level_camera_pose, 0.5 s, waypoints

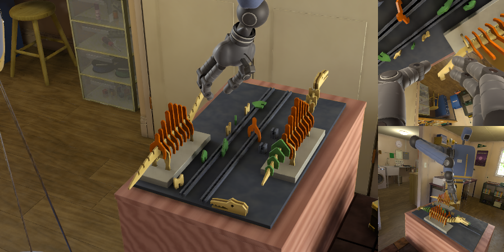R 42 762 1400, -32 91 26, -88 -18 -44, 39, tips 0 -32 177, 15 31 178, -15 30 178. Base. Camera 927, -3 53 85, 100 5 0
R510691600468591526412482456039t500500500i500500500m500500500 B500500500

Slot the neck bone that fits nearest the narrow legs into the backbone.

R516705603459590516435483426039
